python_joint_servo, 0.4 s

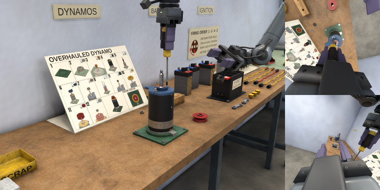R joints 27 6 -102 27 55 63 45, 389 57 275, 11 98 15, 85 -18 50, 44. L joints 27 -5 -7 66 -46 -93 -75, 550 105 310, 2 1 -100, -76 65 -1, 30. Torso joints 774. Base. Camera 143 942 427, 49 -82 -30, -86 -52 -1
right.servo_j([0.471, 0.099, -1.782, 0.476, 0.965, 1.104, 0.791])
right.gripper.move(0.044)
left.servo_j([0.470, -0.092, -0.130, 1.150, -0.807, -1.624, -1.317])
left.gripper.move(0.030)
torso.move(0.774)
base.move(0.000, 0.000, 0.000)

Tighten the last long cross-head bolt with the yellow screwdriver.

left.servo_j([0.464, -0.102, -0.118, 1.166, -0.779, -1.645, -1.278])
left.gripper.move(0.000)
